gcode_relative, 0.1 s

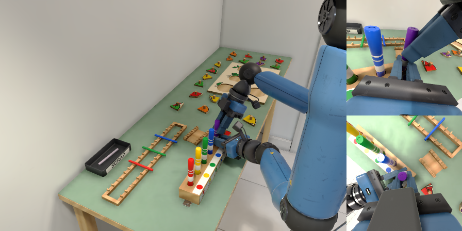R 489 19 108, 12 45 -89, 96 -27 0, 17. L 490 28 65, 96 -1 -29, -1 -100 0, 17. Base. Camera -61 659 707, 66 -52 -54, -62 -78 -1

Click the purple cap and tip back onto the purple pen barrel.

T1 G91 G1 X0.0 Y0.0 Z0.0 A0.0 B0.0 C0.0 S0.0
T2 G91 G1 X0.0 Y0.0 Z0.0 A0.0 B0.0 C0.0 S0.0
